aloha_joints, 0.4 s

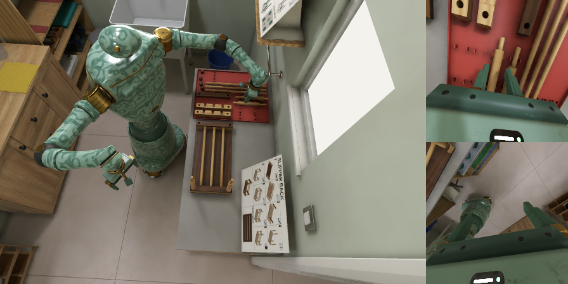R joints 139 76 -108 106 159 -139 84, 404 -424 310, 0 0 -100, 0 -100 0, 110. L joints 91 45 -93 57 134 -108 -102, 557 381 73, -19 -12 -98, -52 86 0, 34. Torso joints 303. Base. Camera 849 -488 1297, -21 37 -90, 83 56 3
[1.585, 0.779, -1.628, 1.003, 2.330, -1.883, -1.785, 0.31, 2.430, 1.331, -1.882, 1.850, 2.767, -2.421, 1.461, 1.00, 0.303, 0.000, 0.000, 0.000]

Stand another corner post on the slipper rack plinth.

[1.503, 0.749, -1.608, 0.950, 2.266, -1.803, -1.852, 0.31, 2.430, 1.332, -1.883, 1.850, 2.767, -2.422, 1.461, 1.00, 0.303, 0.000, 0.000, 0.000]
